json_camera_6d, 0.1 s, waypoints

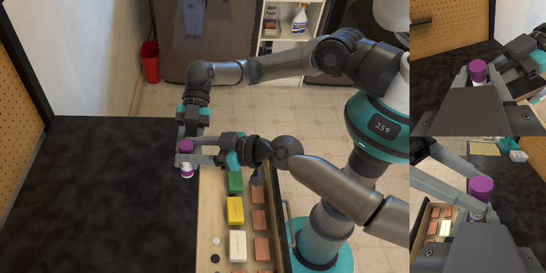R -44 63 777, -13 97 -21, -99 -12 9, 31. L -43 29 744, -88 -1 48, 35 -69 63, 43. Camera 949, 0 -67 -74
{"right": {"position": [-0.044, 0.063, 0.777], "rotation": [-0.062, -0.222, -0.973, -0.989, -0.118, 0.090], "gripper": 0.031}, "left": {"position": [-0.043, 0.029, 0.744], "rotation": [-0.322, -0.721, -0.614, 0.349, -0.693, 0.631], "gripper": 0.043}}

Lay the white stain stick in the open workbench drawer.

{"right": {"position": [-0.043, 0.063, 0.777], "rotation": [-0.062, -0.222, -0.973, -0.989, -0.118, 0.090], "gripper": 0.000}, "left": {"position": [-0.040, 0.021, 0.735], "rotation": [-0.317, -0.720, -0.618, 0.350, -0.694, 0.630], "gripper": 0.043}}
